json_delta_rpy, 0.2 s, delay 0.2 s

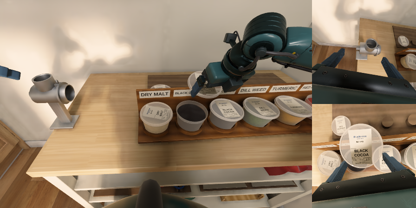R 466 -192 991, 45 7 -89, 17 -99 1, 105. L 419 381 1090, 70 -10 -71, -14 -99 0, 110. Base. Head -2 41. Camera 113 -3 1248, 75 -3 -66, -4 -100 0

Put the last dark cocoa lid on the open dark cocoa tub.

{"right": {"position": {"x": -6.3, "y": 9.0, "z": -23.3}, "rotation": {"roll": -0.2, "pitch": -1.1, "yaw": 0.1}, "grip": 0.87}}
